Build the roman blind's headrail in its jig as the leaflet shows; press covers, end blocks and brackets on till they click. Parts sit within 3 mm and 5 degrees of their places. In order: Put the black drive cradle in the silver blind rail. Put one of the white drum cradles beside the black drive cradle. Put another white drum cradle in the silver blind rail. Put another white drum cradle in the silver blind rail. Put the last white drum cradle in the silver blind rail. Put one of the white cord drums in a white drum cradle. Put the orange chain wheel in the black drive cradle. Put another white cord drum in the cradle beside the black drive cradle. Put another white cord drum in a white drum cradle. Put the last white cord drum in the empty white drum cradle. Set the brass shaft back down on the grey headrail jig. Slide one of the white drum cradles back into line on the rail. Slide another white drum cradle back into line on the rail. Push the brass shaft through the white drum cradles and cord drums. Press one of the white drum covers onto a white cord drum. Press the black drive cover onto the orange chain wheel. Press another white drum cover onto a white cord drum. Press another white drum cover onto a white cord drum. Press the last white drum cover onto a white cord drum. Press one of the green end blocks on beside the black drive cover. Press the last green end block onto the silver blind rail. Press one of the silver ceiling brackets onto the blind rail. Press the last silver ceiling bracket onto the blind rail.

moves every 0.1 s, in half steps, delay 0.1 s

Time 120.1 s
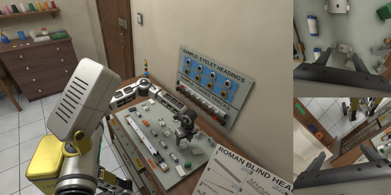C540 R499640266500600500489500599110e465618211 L548702387500600500593500538067e492631430

L500518500
hold
L500500500
L500500500500500500485
hold
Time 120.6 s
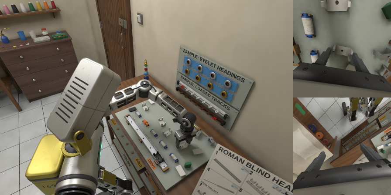C540 R499640266500600500489500599110e465618211 L548706387500600500593500538067e493634429

hold
hold
L500500500500500500495
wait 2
L500486500
L500468500
L496446498500502500500
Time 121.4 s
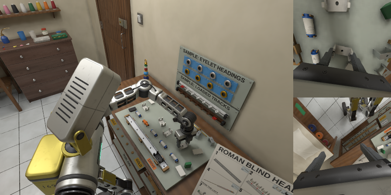C540 R499640266500600500489500599110e465618211 L548704387500600500593500538055e492633429

L489434499500508500500
L468446498500526500500
L448470496501544502500
L434488494501556502500
L427498495498562501500
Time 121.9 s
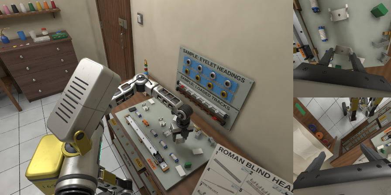C540 R499640266500600500489500599110e465618211 L540692387500600501599500514055e488627434

L424500495498566501500e468494534
L424500495500566500500
L424500492500564500500
L424500492500564503500
L424500495500564503500
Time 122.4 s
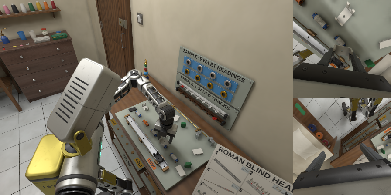C540 R499640266500600500489500599110e465618211 L519692385501600500588499453055e479626444

L427502495500562500500
L437512495500556500500
L448524496500544500500e486506511
L468532498500526503500
L487530497498510501500
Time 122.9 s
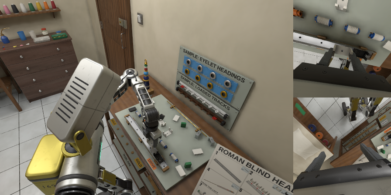C540 R499640266500600500489500599110e465618212 L501695384500600500554500416055e473627449

L499518498500502500500
hold
L500500500
hold
L500502500
L500510500
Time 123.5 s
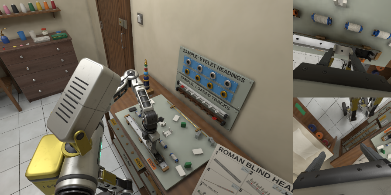C540 R499640266500600500489500599110e465618212 L501698384500600500552500415055e474629449

L500518500
L500522500
L500522500502500499500
L500516500
L500506500500500500512
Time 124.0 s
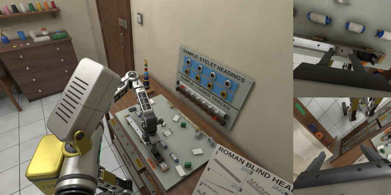C540 R499640266500600500489500599110e465618211 L501704384500600501552500415055e475631449

L500502500
hold
hold
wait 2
L501486502
L503474503500504500500
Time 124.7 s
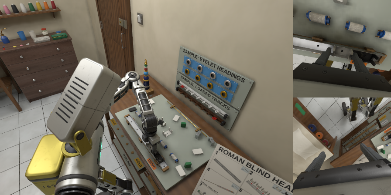C540 R499640266500600500489500599110e465618211 L501704384500600500552500415067e475632449

L510464510500518500500
L521462519500532500500
L530476530500546500500
L533492535501556502500
L536500538500560500500e488498507
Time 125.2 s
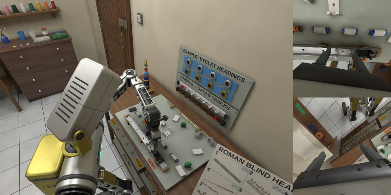C540 R499640266500600500489500599110e465618211 L505696388500600500532500405067e471629451

L539502538500560500500
L539500538500562500500
L537500539500564500500
L537500539500562500500
L539500538500562500500
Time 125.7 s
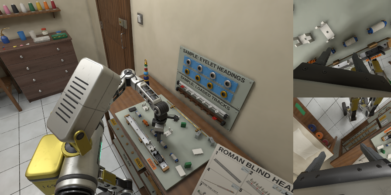C540 R499640266500600500489500599110e465618211 L515696398500600500474500403067e469630452

L539500538500562500500
L537500537500562500500
L532502533500554500500
L527504527500544500500e502496499
L517512517502528499500
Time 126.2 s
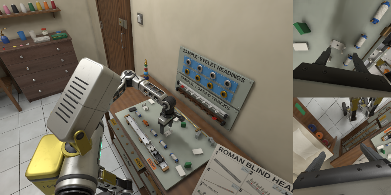C540 R499640266500600500489500599110e465618211 L525696408499600500427499432067e469631452

L509518508502514499500
L503514503500506500500
hold
hold
hold
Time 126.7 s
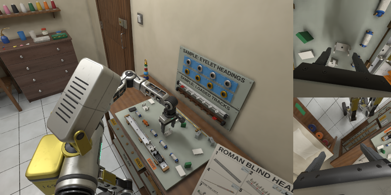C540 R499640266500600500489500599110e465618211 L528699411499600500418500443067e470632452

L500514500
L500528500
L500534500
L500530500
L500518500500500497500
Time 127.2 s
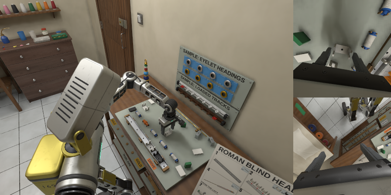C540 R499640266500600500489500599110e465618211 L528705411500600500418500443067e471634452

hold
hold
L500500500500500500485
hold
hold
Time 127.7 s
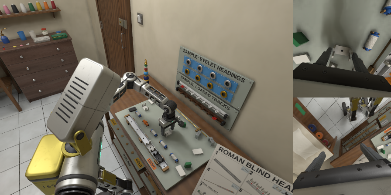C540 R499640266500600500489500599110e465618211 L528706411501600500418501443055e471635452

hold
hold
L500500500500500500495
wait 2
L500484500
L500466500
L496442498500496500500
L489430496500486500500
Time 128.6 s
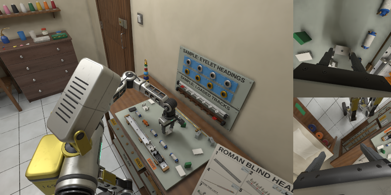C540 R499640266500600500489500599110e465618211 L528701411501600500418501443055e470633452

L472448491500468500500
L456476487498450501500
L447492486498438501500e473494514
L443498484501434502500e473496514
L441502484501432502500e472496513
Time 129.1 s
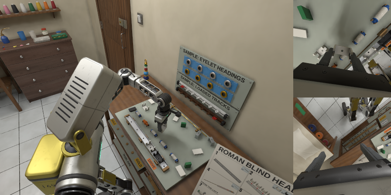C540 R499640266500600500489500599110e465618211 L517691408501600500448500414055e464630455

L442502485500432500500
L443500484498432501500
L442500483498430501500
L442500483500430500500
L443502484500432500500
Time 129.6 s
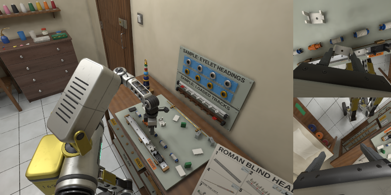C540 R499640266500600500489500599110e465618212 L501692404500600500511500401055e456630459

L447510486500440500500
L457522488501450502500
L474530493500468503500
L489532496498486501500e502504499
L497520500
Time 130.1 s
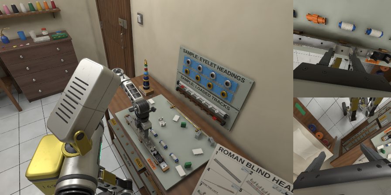C540 R499640266500600500489500599110e465618212 L490697401500600500553501415055e452633461

hold
hold
hold
L502510499
L502520499
L500524500503500500500
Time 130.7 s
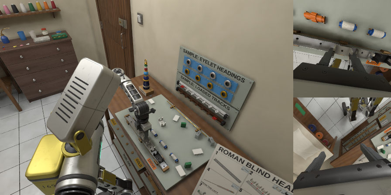C540 R499640266500600500489500599110e465618211 L490699401500600500553500415055e452633461

L500520500
L500514500
L500508500500500500512
hold
hold
